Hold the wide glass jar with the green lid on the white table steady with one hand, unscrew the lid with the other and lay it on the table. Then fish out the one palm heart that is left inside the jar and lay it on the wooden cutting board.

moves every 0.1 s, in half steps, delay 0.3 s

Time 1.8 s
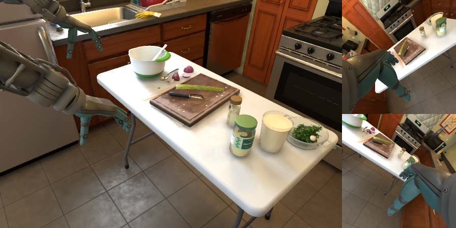C537 R454613381500600501580499560096t515488623i521606624m504606625r487607622e418502303 L421593469499600500420499440096t515512623i521394624m504394625r487393622e343552525

hold
B501500498
B504500492
B509500484
B515500475
B520501467
B524501459
B528502452
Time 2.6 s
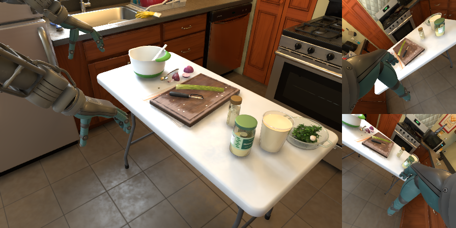C537 R455613379500600501582499558096t515488623i521606624m504606625r487607622e417502301 L425593467499600500419499442096t515512623i521394624m504394625r487393622e351552526

B533504446
B538505439
B542507433
B546511428
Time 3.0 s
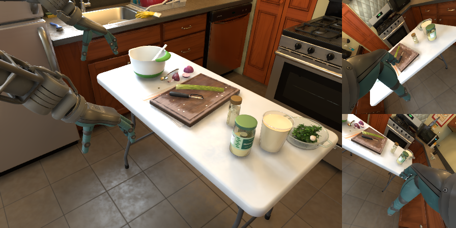C537 R460613369501600501588499547096t515488623i521606624m504606625r487607622e411502297 L440593461499600500412499453096t515512623i521394624m504394625r487393622e376552529

B549514424
B551517421
B552521418
B553526415
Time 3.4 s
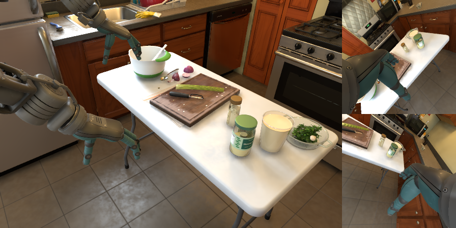C537 R464613358501600501596499529096t515488623i521606624m504606625r487607622e401502297 L463593451499600500404499471096t515512623i521394624m504394625r487393622e415552530

B552530414
B551532414
B548535414
B545538415
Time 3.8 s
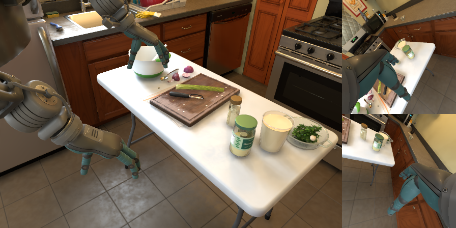C537 R464613347501600500600499505096t515488623i521606624m504606625r487607622e388502304 L486593438499600500400499495096t515512623i521394624m504394625r487393622e458552527

B541539418
B537539421
B532539424
B527538428
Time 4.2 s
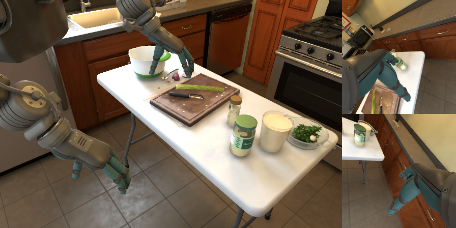C537 R459613342501600500598499480096t515488623i521606624m504606625r487607622e375502319 L502593425499600501402499520096t515512623i521394624m504394625r487393622e497552518

B523536433
B519533439
B516529446
B512526453
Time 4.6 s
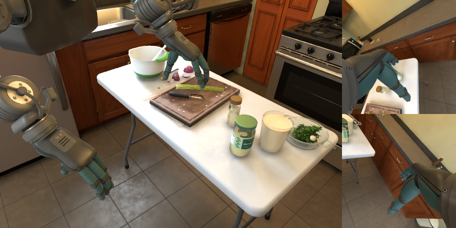C537 R450613342501600500591499459096t515488623i521606624m504606625r487607622e362502338 L511593414499600501409499541096t515512623i521394624m504394625r487393622e525552507

B509522460
B507518467
B505513475
B502509483
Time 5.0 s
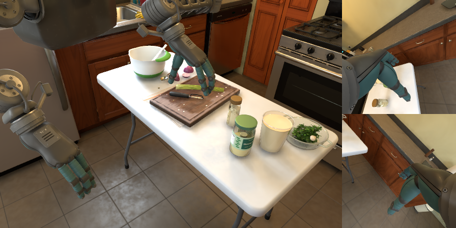C537 R442613345501600500584499446096t515488623i521606624m504606625r487607622e355502354 L513593407499600501416499554096t515512623i521394624m504394625r487393622e539552498

hold
hold
hold
hold
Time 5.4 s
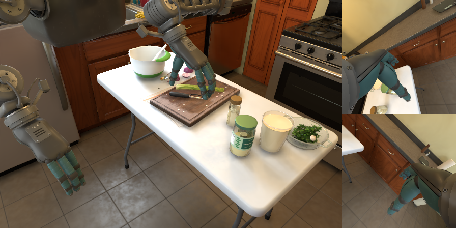C537 R437613348501600500580499440096t515488623i521606624m504606625r487607622e352502360 L512593404499600501420499560096t515512623i521394624m504394625r487393622e544552494

hold
hold
R500502500 L500502500
R500510500e500510500 L500510500e500510500
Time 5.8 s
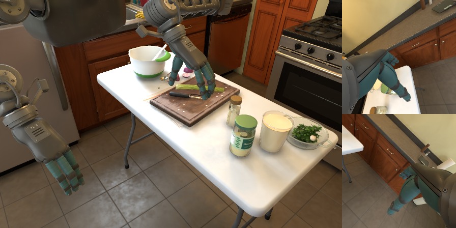C537 R437613347501600500580499440096t515488623i521606624m504606625r487607622e352502360 L512593404499600501420499560096t515512623i521394624m504394625r487393622e544552494

R500526500e500526500 L500526500e500526500
R500542500e500542500 L500542500e500540500
R500552500e499554497 L500552500e500550500
R500556500e498558495 L500556500e499552502
R500550500e499550497 L500550500e500548500
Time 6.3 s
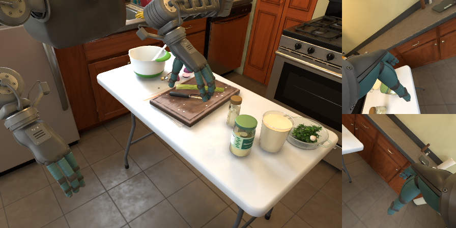C537 R438617347501600500580499440096t515488623i521606624m504606625r487607622e352507359 L512597404499600501420499560096t515512623i521394624m504394625r487393622e544557494

R499544502e500544500 L500544500e500544500
R500542500e500540500 L500540500e500542500
R500542500e500542500 L500542500e500542500
R500542500e500542500 L500542500e500542500
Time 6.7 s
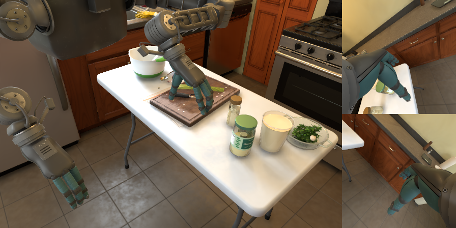C537 R437628347501600500580499440096t515488623i521606624m504606625r487607622e352518359 L512608404499600501420499560096t515512623i521394624m504394625r487393622e544567494

R500534500e501534504 L500534500e500538500
R500520500e502518507 L500520500e501528498
hold
hold
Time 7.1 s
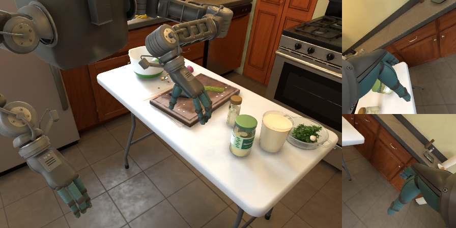C537 R437637347501600500580499440096t515488623i521606624m504606625r487607622e352527359 L512617404499600501420499560096t515512623i521394624m504394625r487393622e544576494

hold
hold
hold
R518510491507502492500 L518502510498508499500t500497501i500502501m500501500r500502500
